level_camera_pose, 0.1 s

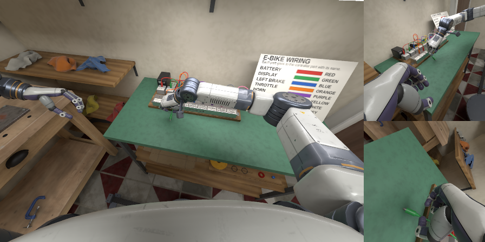R -60 488 444, 6 96 26, -97 -1 24, 13, tips 17 27 106, 18 66 108, 6 43 74, -10 40 66, -22 39 60. L -426 358 320, 46 83 -31, -73 15 -67, 24, tips 15 -28 124, 21 -66 125, 4 -66 125, -12 -67 122, -27 -69 109. Base. Camera 538, 0 79 61, 100 0 0
R485622361506596526403499524013t500500500i500500500m500500500r500500500l500500500 L393589330546583469427515433024t500500500i500500500m500500500r500500500l500500500 B500500500

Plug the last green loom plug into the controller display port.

R485622361506597526403499524013l500500499 L393590330546583469427515433023i500500499m500501500
